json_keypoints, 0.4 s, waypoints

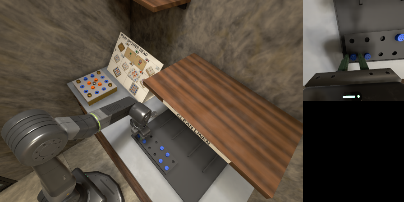R 489 -68 33, 0 0 -100, -17 -98 0, 30. Base. Camera 216 -278 803, 52 32 -79, 63 -77 10
{"arm": {"points": [488.6, -67.5, 153.2, 493.1, -43.3, 33.2, 484.5, -92.1, 33.3]}, "base": [0.0, 0.0, 0.000]}

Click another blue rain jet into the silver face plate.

{"arm": {"points": [488.9, -67.6, 157.6, 490.9, -57.9, 37.6, 487.5, -77.6, 37.6]}}
